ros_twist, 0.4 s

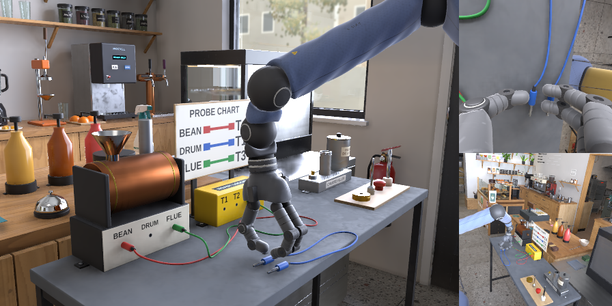R 673 -54 19, -17 -2 -98, -98 -14 17, 20, tips 0 -22 159, 15 21 160, -15 21 160. Base. Camera 87 552 397, 76 -63 -19, -64 -77 1

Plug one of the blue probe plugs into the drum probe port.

twist: {linear: {x: 0.001, y: -0.001, z: -0.030}, angular: {x: 0.00, y: 0.00, z: 0.00}}
gripper: {position: 0.020}
thumb: {thumb_x: 0.000, thumb_y: 0.000, thumb_z: 0.000}
index: {index_x: 0.000, index_y: 0.000, index_z: 0.000}
middle: {middle_x: 0.000, middle_y: 0.000, middle_z: 0.000}
cmd_vel: {linear: {x: 0.000, y: 0.000}, angular: {z: 0.000}}
